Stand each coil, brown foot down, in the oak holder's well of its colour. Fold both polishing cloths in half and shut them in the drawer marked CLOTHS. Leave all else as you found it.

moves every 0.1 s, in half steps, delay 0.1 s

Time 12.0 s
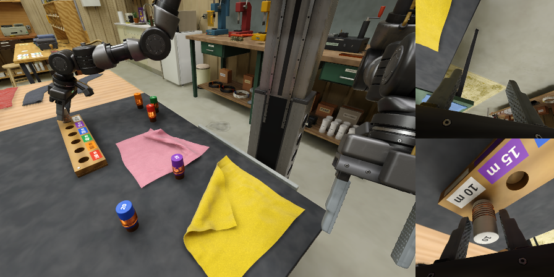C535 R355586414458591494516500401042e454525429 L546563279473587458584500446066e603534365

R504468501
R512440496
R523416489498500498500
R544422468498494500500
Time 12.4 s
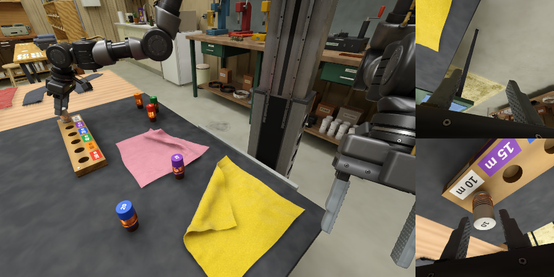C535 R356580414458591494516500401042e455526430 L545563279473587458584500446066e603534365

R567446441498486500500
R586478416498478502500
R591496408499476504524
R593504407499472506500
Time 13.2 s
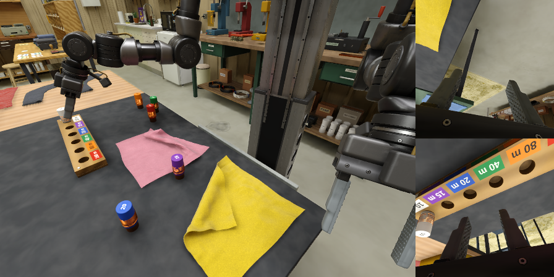C535 R386570384458588480543500410042e477533429 L546563279473587458584500446066e603534365

R593504407497466504500
R595504405497466504500
R595504407497466504500
R595506405495466505500
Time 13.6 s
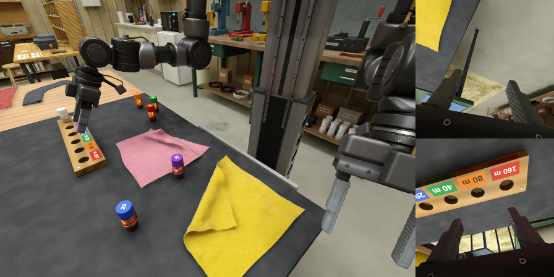C535 R404571366461587470562501421066e486534430 L546563279473587458584500446066e603534365

R597506405495466505500
R597506405495466505500
R595504407494466503500
R595504407494466503500
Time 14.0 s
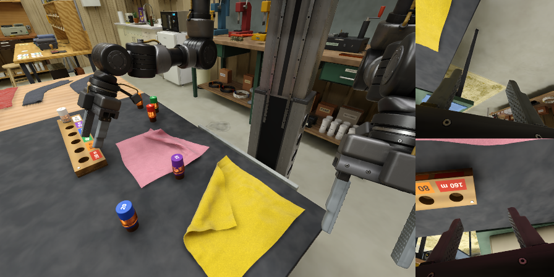C535 R422572348465584459578501437066e490534430 L546563279473587458584500446066e603534365

R597504407494468503500
R597504407494468503500
R597504407494470501500
R593504411494470501500
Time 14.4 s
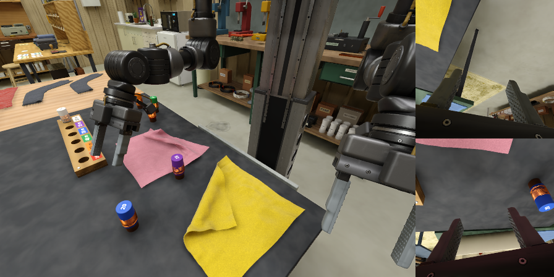C535 R440573330474582450589501454066e493534425 L546563279473587458584500446066e603534365

R588504418494472503500
R572502432496478502500
R558502446498486500500
R534500467498492498500
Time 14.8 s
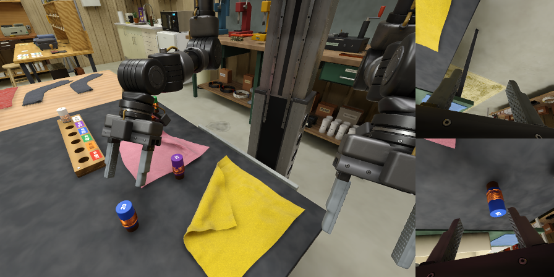C535 R455574315481580444595501470066e495533419 L546563279473587458584500446066e603534365

R516500486e514496486
Re511498494
hold
hold
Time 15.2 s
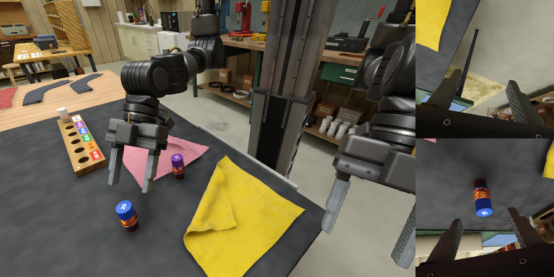C535 R458574312483580442596500472066e497532416 L546563279473587458584500446066e603534365

hold
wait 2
R498500498
hold
hold
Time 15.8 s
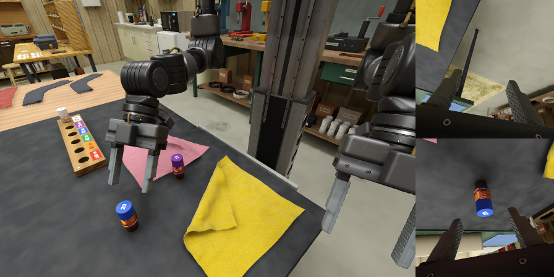C535 R458574312483580443596500472066e497532416 L546563279473587458584500446066e603534365

hold
R499520490500500500483
R495542478e480496484
R492556467e465494476
R487554463
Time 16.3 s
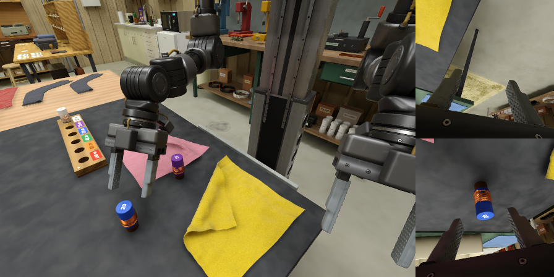C535 R458577310483580443596500472059e496531414 L546563279473587458584500446066e603534365

R490546469
R495534476
R498518488
hold
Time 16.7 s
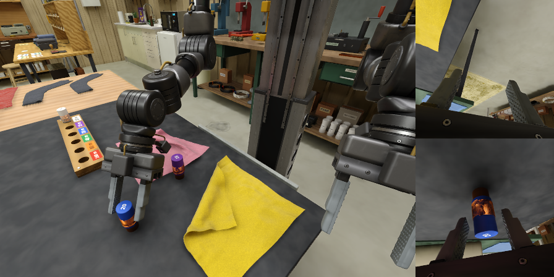C535 R456586304483580443596500472049e491530408 L545563279473587458584500446066e603534365

hold
R498500500500500500477
hold
hold
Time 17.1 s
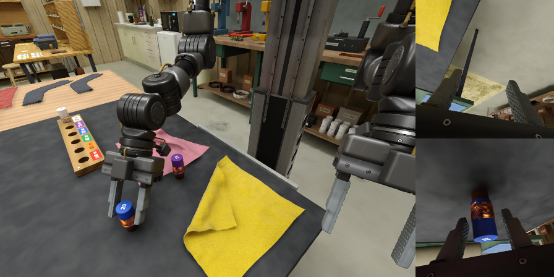C535 R456587304483580442596500472049e490529407 L546563279473587458584500446066e603534365

hold
hold
hold
hold
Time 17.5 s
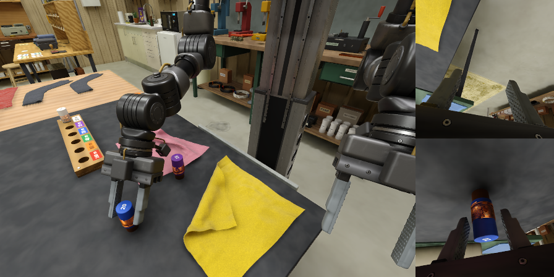C535 R455587304483580443596500472039e490529407 L546563279473587458584500446066e603534365

hold
R500496500
R500476500500500500496
R497454504
R480438521500506500500
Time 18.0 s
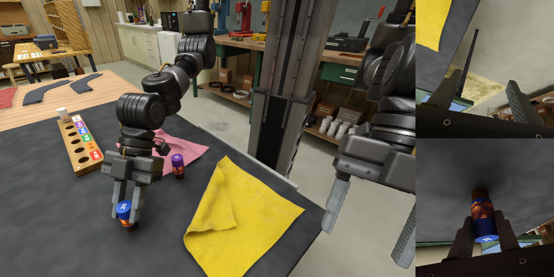C535 R455586304483580443596500472029e490530408 L546563279473587458584500446066e603534365

R461440541500512500500
R436460565500518500500
R420482583500524498500
R411498592498528498500
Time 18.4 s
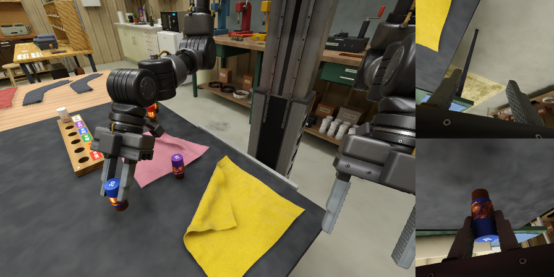C535 R449576310480580444594500466029e490531413 L546563279473587458584500446066e602534365

R409500592498532498500
R409500592498532498500
R409498592499534496500
R411500594499534496500
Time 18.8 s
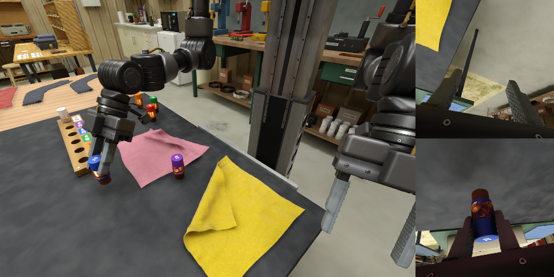C535 R434575326472580447587498451029e490533423 L546563279473587458584500446066e602534365

R410500596500534498500
R410502596498534498500
R409500594498536498500
R409500594498536498500
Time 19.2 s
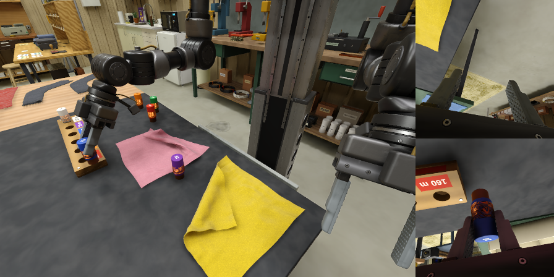C535 R418575344463580454574496433029e489534429 L546563279473587458584500446066e602534365

R411500594500534500500
R410500596500532500500
R412500596500532500500
R410498596500530500500
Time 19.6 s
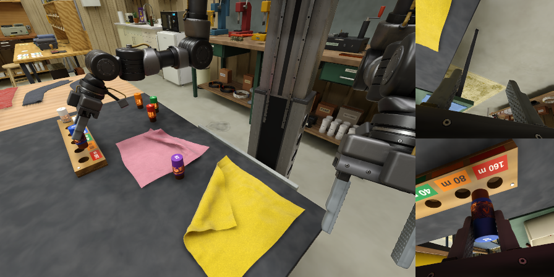C535 R399575364453580463555494417029e486534432 L546563279473587458584500446066e603534365

R413500594502528502500
R419500587504522503500
R428502580507514505500
R443512562508506503500
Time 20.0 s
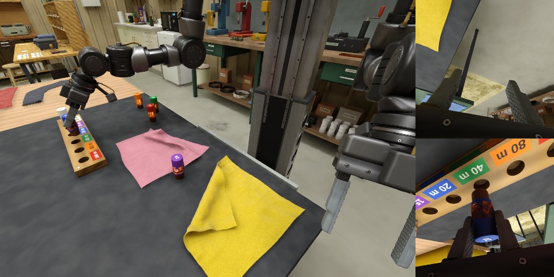C535 R383575382446580473539495408029e480534435 L546563279473587458584500446066e602534365

R461522543506504503500
R480518521
hold
R500500500
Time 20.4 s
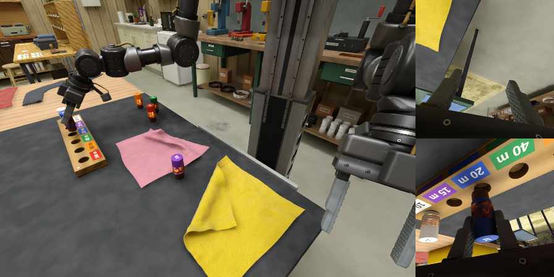C535 R374579391444580478536500407029e475533438 L545563279473587458584500446066e602534365

hold
hold
hold
hold
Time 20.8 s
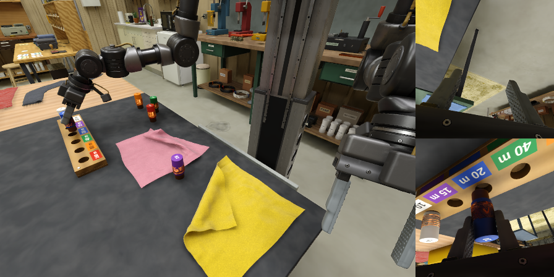C535 R374579391444580478536500407029e475533438 L546563279473587458584500446066e603534365

R502502498
R501504494
R501506492
R499506492
R499508494
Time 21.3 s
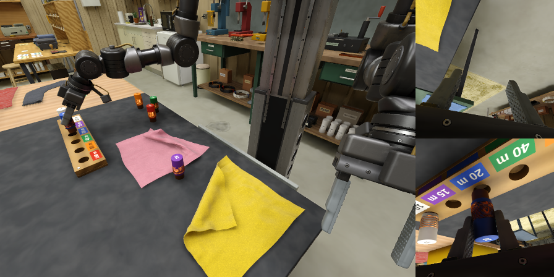C535 R374579391444580478536500407029e474533438 L546563279473587458584500446066e603534365

R499508496
R502510498
R500510500
R500512500
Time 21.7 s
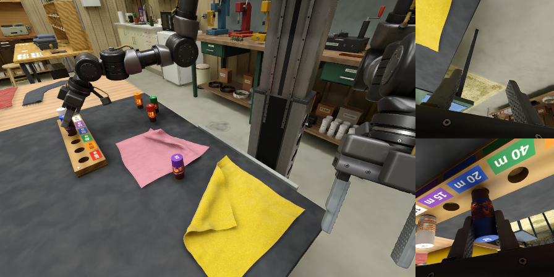C535 R374581390444580478536500407029e474532437 L546563279473587458584500446066e603534365

R500512502
R502516502
R502514502
R502514502
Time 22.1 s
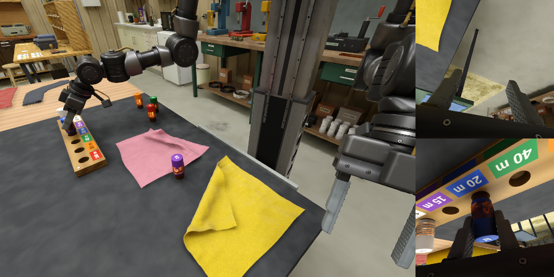C535 R374583390443579478536500407029e474532437 L546563279473587458584500446066e603534365

R502512502
R502512502
R502510502
R502510502
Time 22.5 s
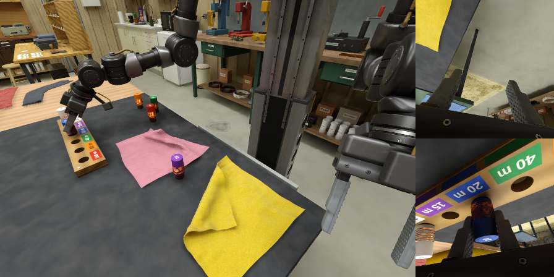C535 R374585390443579478536500407029e474532437 L546563279473587458584500446066e603534365

hold
hold
R500502500
hold
hold
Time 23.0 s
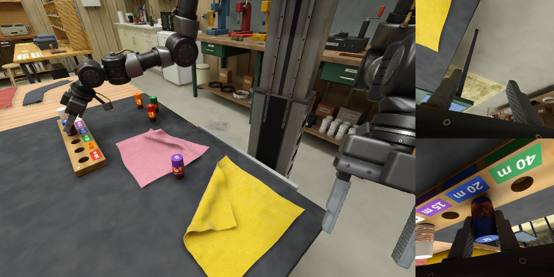C535 R374585390443579478536500407029e474532437 L546563279473587458584500446066e603534365

hold
hold
hold
R502502502502500500513
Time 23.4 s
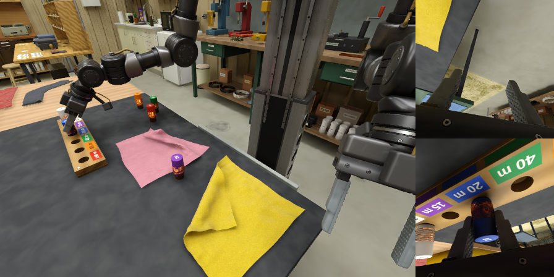C535 R374585390444580478536500407029e474532437 L546563279473587458584500446066e603534365

hold
hold
R500500502500500498500
R500498500
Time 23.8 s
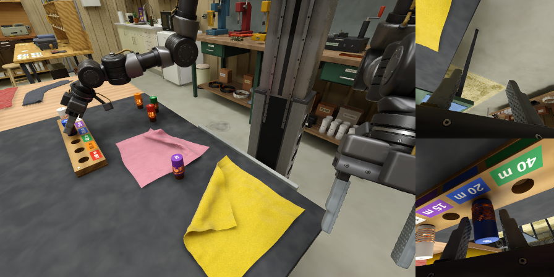C535 R374586390444580479536500407042e474532437 L546563279473587458584500446066e603534365

hold
R502488500
R504466501
R510440501500498500500
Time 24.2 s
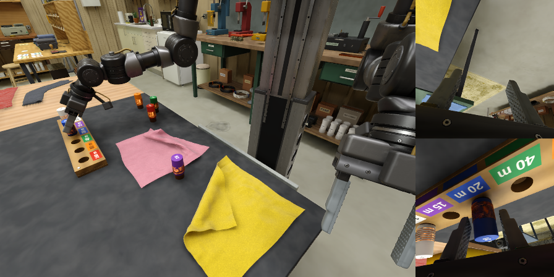C535 R374585390444580478536500407042e474532437 L546563279473587458584500446066e603534365

R520418499
R543422490502492500500
R573442474504484498500
R600470461506476497500
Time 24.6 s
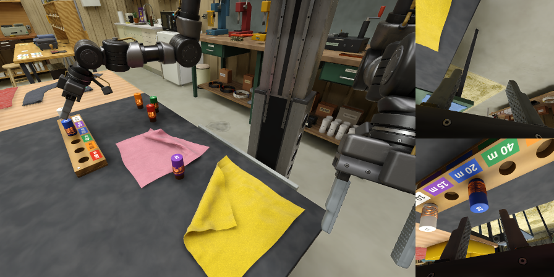C535 R378572389445580478538500407042e477533438 L546563279473587458584500446066e603534365

R613490453508472497500
R617502451508470497524
R617506451505468495500
R615506453505466495500
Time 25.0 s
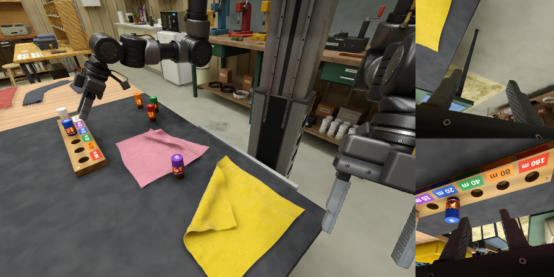C535 R401568380451583472555504417051e486534443 L546563279473587458584500446066e603534365

R617506451505464495500
R617506451507464495500
R617506451505464495500
R617506451505464495500
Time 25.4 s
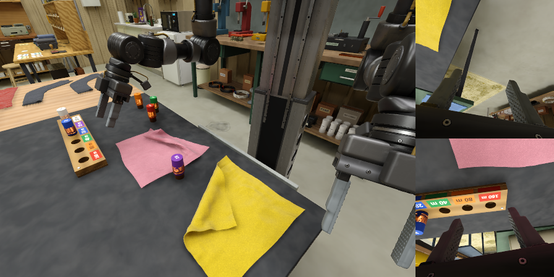C535 R420569372460585465571505429066e494534447 L546563279473587458584500446066e603534365

R621506450505464493500
R619506450505464493500
R619506450505464493500
R619506450505464493500
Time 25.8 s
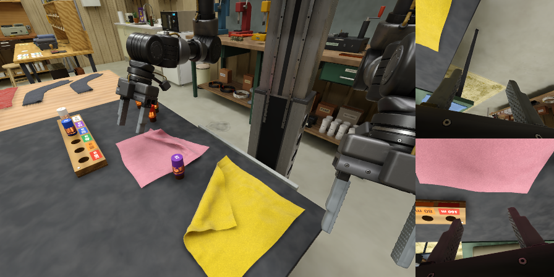C535 R442570362472587461585504448066e496534450 L546563279473587458584500446066e603534365

R619506450505464493500
R613504455505466493500
R604504458505470495500
R588502464503474496500
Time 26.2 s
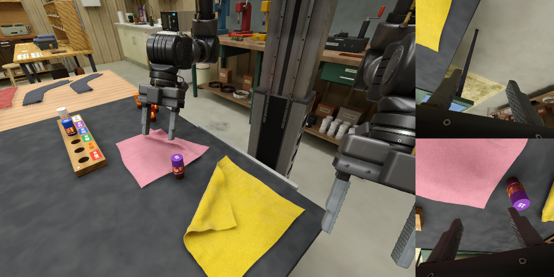C535 R464571353484590459595502469066e496534449 L546563279473587458584500446066e603534365

R569504473501480496500
R548502482501488496500
hold
R506500497
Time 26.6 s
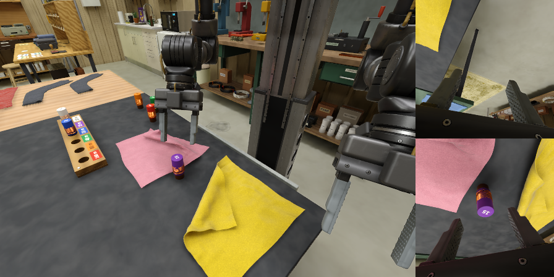C535 R479572347492591459598500483066e495535446 L546563279473587458584500446066e603534365

hold
hold
R497522492498500500483
R494546483
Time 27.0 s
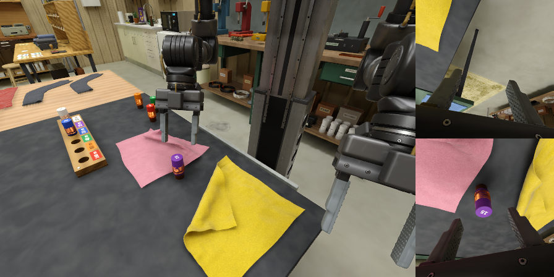C535 R479572347493591459598500483066e495535445 L546563279473587458584500446066e603534365

R491564475
R490564473
R493554477
R496540482
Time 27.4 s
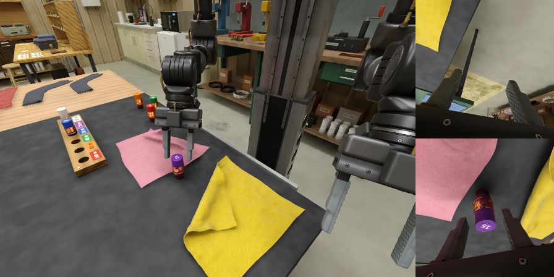C535 R477584343493591459598500483049e494535443 L546563279473587458584500446066e603534365

R501522490
hold
hold
R498498500500500500477
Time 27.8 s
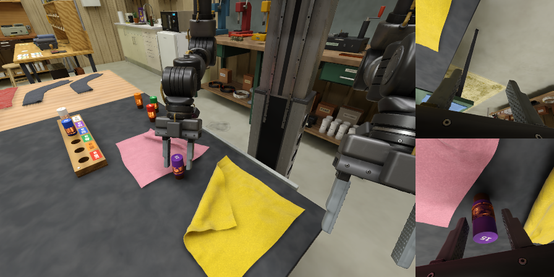C535 R477588341492591459598500483049e494535440 L546563279473587458584500446066e603534365

hold
R500500500
hold
hold
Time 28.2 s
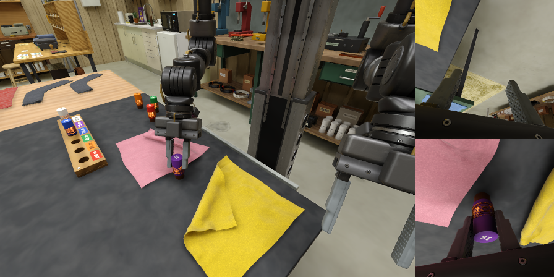C535 R477587341492591459598500483030e494535440 L546563279473587458584500446066e603534365

hold
R500496500500500498496
R500478500
R500452500
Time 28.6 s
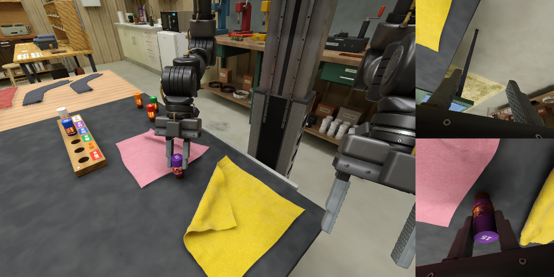C535 R477587341493591458598500483029e494535440 L546563279473587458584500446066e603534365

R500426500500502500500
R496408502500504500500
R477406511500512498500
R453414524500520498500
